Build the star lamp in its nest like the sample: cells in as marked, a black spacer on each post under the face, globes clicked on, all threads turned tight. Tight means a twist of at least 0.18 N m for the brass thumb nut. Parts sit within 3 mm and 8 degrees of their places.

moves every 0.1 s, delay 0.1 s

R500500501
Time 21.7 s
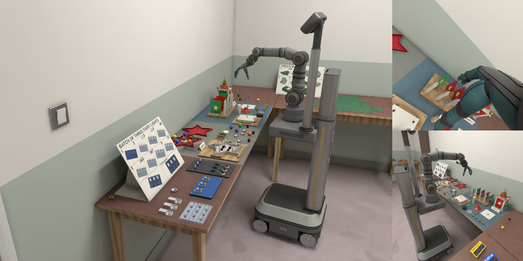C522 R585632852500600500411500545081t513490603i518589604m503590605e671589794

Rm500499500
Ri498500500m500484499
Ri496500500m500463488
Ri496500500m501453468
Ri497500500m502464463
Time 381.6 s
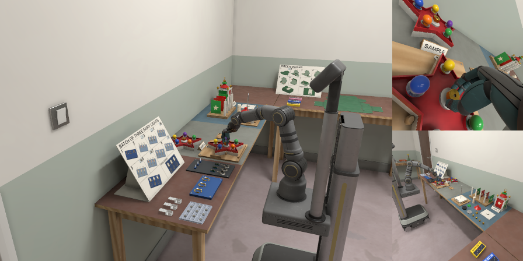C522 R547701710500600500460500591018t514524604i519555605m505555605e607630630

R500500501500552500500
R500500501501556500500
R501500501501558500500
R501500501501558500500
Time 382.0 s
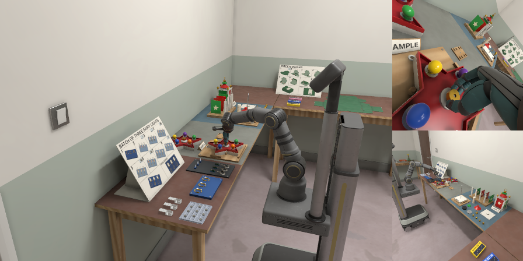C522 R546701710500600500523500597018t512524604i519554605m505555605e598634629

R501500501500558500500
R501500500500555500500t501511497i500497499m500495498
R501500500499536500500t501504499i500499499m500498499
R501500499499512500500t502500500i500501500m499500500
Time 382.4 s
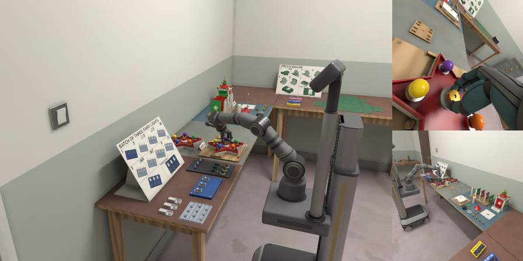C522 R546701711500600501582500558018t509524604i520554605m505556605e582646635

R501499499499482500500t503498500i499502500m500501500
R500499499500461500500t502498500i499502500m500502500
R500500499500459500500t501498500i499503500m500503500
R500500499500468500500t500498500i500503500m500503500
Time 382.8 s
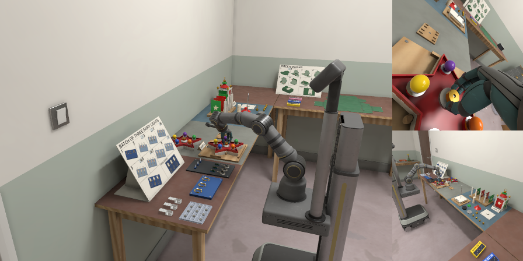C522 R547701711500600500565500576023t511521604i519556605m505557605e584644634

R500500500500476500500t500498500
R500500500500479500500t501498500
R500500500500480500500i500501500
R500500501500478500500
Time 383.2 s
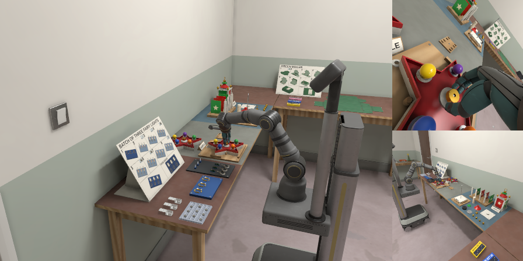C522 R547701710500600500537500593028t512519604i519559605m505560605e592637630

R501500501500465500500m501500500
R501500500499452500500
R501499500499446501500
R500499500500449501500
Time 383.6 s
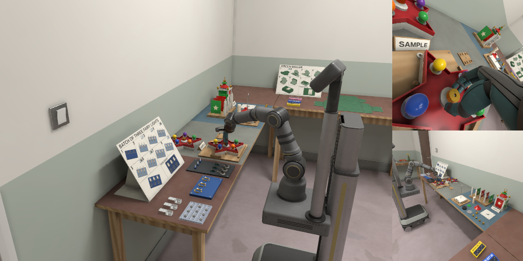C522 R547701710501600499488501599028t512519604i519559605m505560605e601632629

R500499501500454501500
R500499501500457500500t501502501i501499501m500497500
R501500502500457500500t501504501i501496501m500494500
R500499501500458501500t501505500
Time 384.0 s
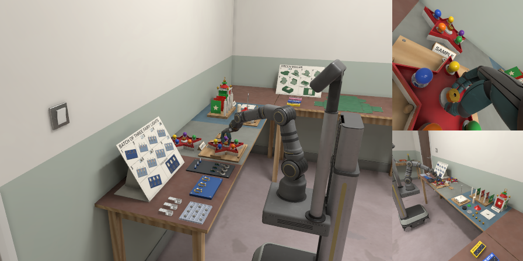C522 R547701710501600500434501575027t512519605i520559606m506559606e609630631

R499499501500470501500t500502499i500499499m500499499
R499499500500485501500t500505498i499497498m500498498
Rt501511497i499495498m500496498
Rt501513497i499494499m500495498
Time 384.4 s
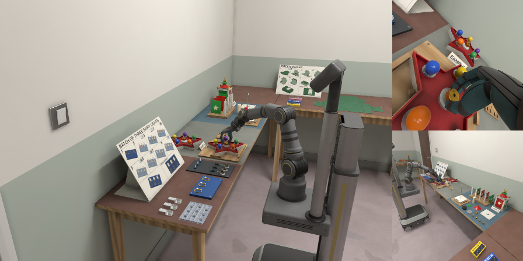C522 R547701711500600500413500549021t513522604i520556605m506556605e611632637

Rt501509498i500496499m500496499
Rt501511497i499494498m499495498
R500500500500501500500t502518494i499491497m499491497
R500500500500503500500t502520493i498490497
R500500500500510500500t502520493i499489497m500490497
R500499500500517500500t503521492i498488497m500490496
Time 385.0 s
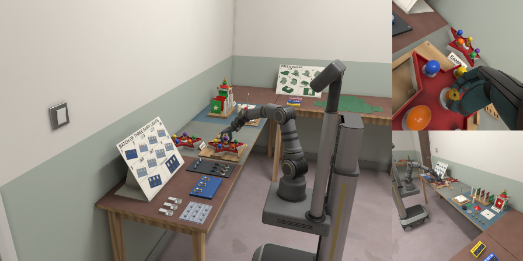C522 R547701710500600500414500550018t512525604i520555605m505555605e611631637

R499499500500522500500t504524491i498487496m500488495
R499500500500524500500t506527489i498486495m499486494
R500500500500524500500t507529488i498486495
R501500500500524499500t507529487m499485493
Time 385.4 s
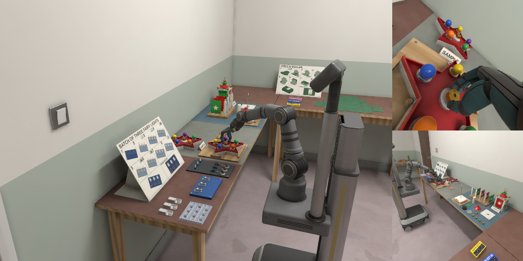C522 R547701710500600500429500570017t510525604i520553605m506555605e610631633

R501500501500524499500
R501500501500524500500
R501500501500520500500
R501500501500514500500t509528488m497483493
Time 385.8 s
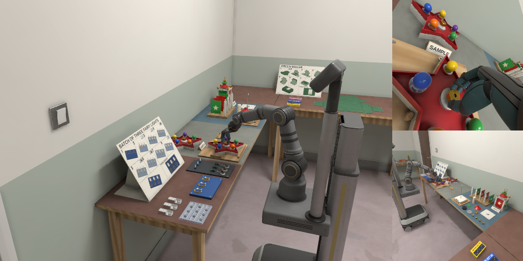C522 R546701710500600500453500588016t509526604i521553604m507556605e608630630

R501500501500510500500
R502500501500509500500t511528487
R502500501499509500500
R501500501499510500500i496487495m501486494
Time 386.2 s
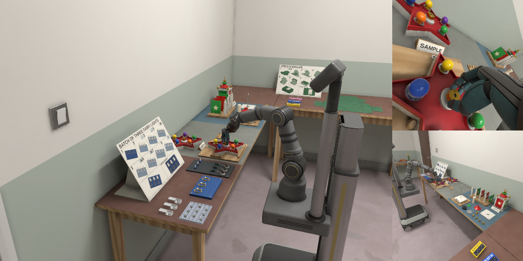C522 R546701710500600501467499594015t510526604i521553605m503554605e606631629

R501500501500514500500
R501500501500519500500
R501500501500518500500
R501500501500514499500
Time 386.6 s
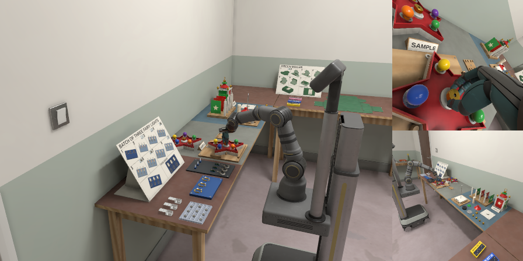C522 R546701710500600500483500599015t511526604i521554605m504554605e604631629

R501500501500510499500
R501500501499509500500
R501500501499509500500
R500500501500499500500
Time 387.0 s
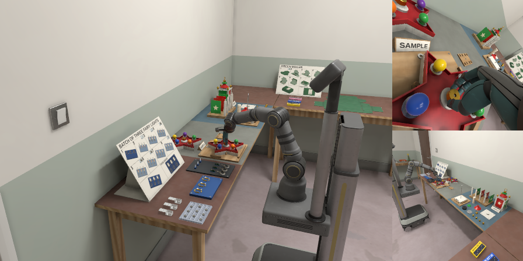C522 R546701710500600500498500600015t511526604i521554605m504554605e601632629

Rt510527487i497485494m501486493
hold
hold
hold
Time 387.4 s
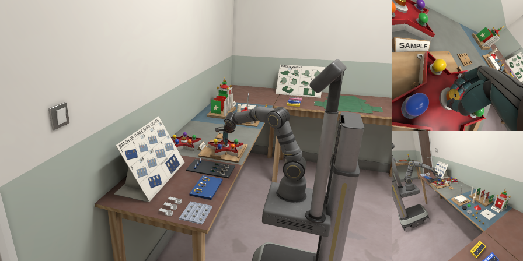C522 R546701710500600501497499600016t512525604i521553605m505554605e601632629

R500500500499507500500
R500500500499514500500
R500500500500518500500
R501500500500518500500
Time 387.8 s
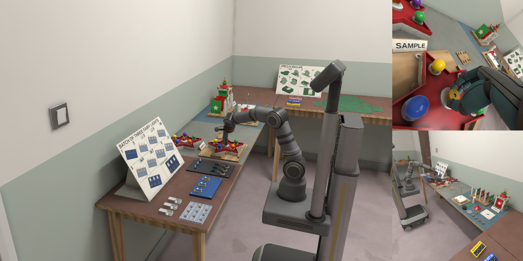C522 R546701710500600500504500600016t512526603i521553605m505555605e600633629

R501500500500518500500
R501500500500518500500
R501500499500512500500
hold
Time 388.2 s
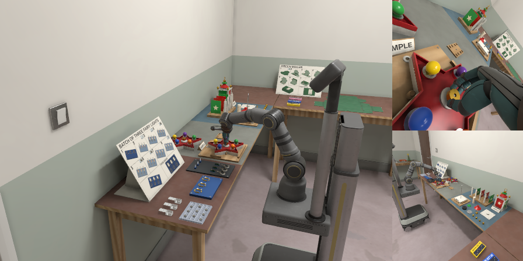C522 R546701710500600500527500596016t511526603i521553604m505555605e595635629

R502500500499502500500t512527488i496485494m499484493
hold
hold
hold
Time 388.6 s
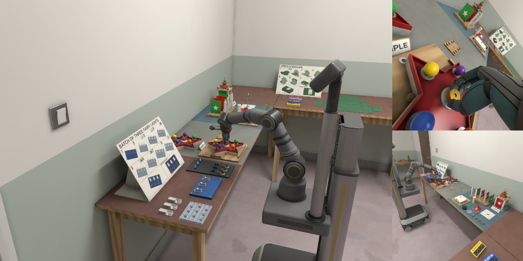C522 R546701710500600500531500595015t510526603i521553604m505556605e594636630

hold
R502500500
hold
hold
hold
R500500500500500500500t513527487i496484493
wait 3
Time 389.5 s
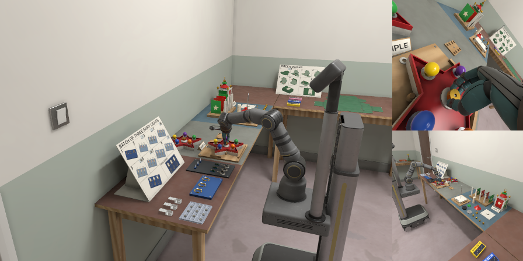C522 R546701710500600500530500595016t513526604i522553604m504556605e594636630

R500500500500500500500
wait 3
Rt509521492i496487496m500487495
Rt503507498i498496499m500496499
Rt500499500i500501500m500501500
Rt500499500m500501500
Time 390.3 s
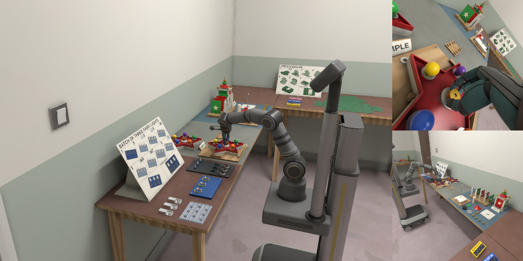C522 R546701710500600500530500596017t512525604i521553605m504556605e594636629

Rt501498500i500502500m500501500
Rt501498500i500502500m500502500
Rt501493500i500506500m500505500
Rt500493500i499508500m501506499
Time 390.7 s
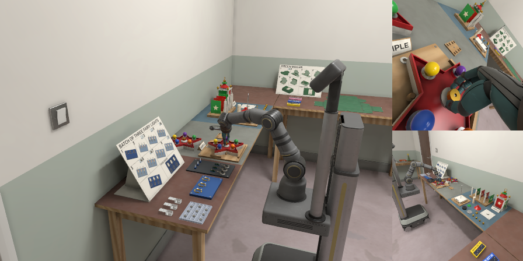C522 R546701710500600500530500595022t513523604i522556605m504559606e594636629

Ri498507500m501503499
Ri498502501m501500500
R500497501t500496501i499502501m500502501
R501485500500502500500t500494500i500504500m500505500
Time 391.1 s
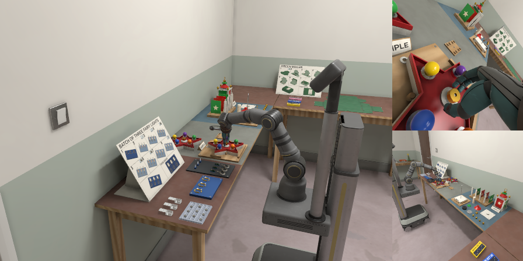C522 R546701710500600500530500595034t513516604i520563605m505563605e594636629

R503470500t500495501i500504500
R508455498t500497500m500503500
R514448496
R521451492
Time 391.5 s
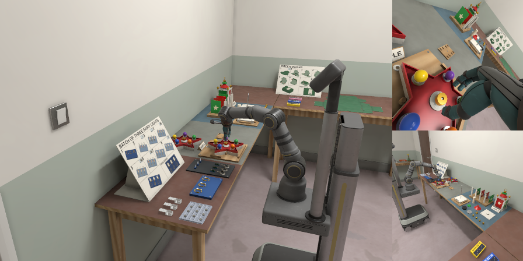C522 R548689710500600500532500595044t512511605i520567606m505568605e596634629

R525460491
R523471492
R518480493
R510489496
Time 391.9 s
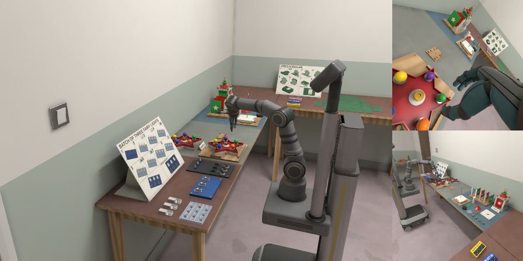C522 R557675707500600500532500595044t512511604i520567606m505568605e606630626

R505495499
hold
hold
R499500500
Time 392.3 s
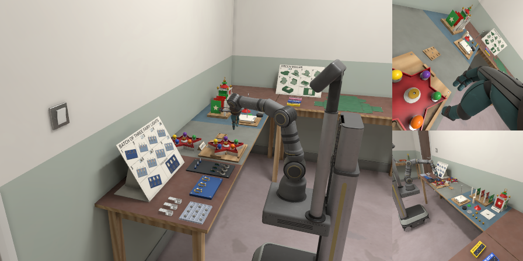C522 R559673706500600500532500595044t512511604i520567606m505568605e608629625

hold
hold
R499500500
hold
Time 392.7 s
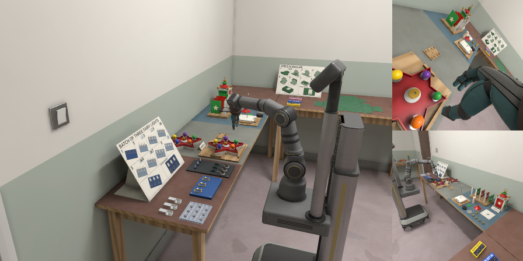C522 R558673706500600500532500595044t512511604i520567606m505568605e608629625

R499500500
hold
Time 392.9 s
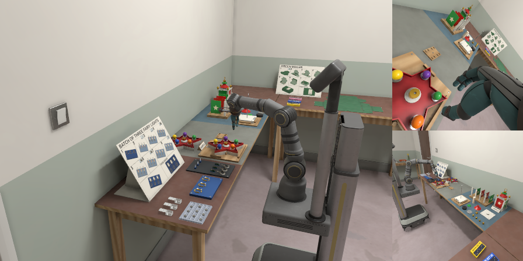C522 R558673706500600500532500595044t512511604i520567606m505568605e608629625

hold
hold
hold
hold
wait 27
done
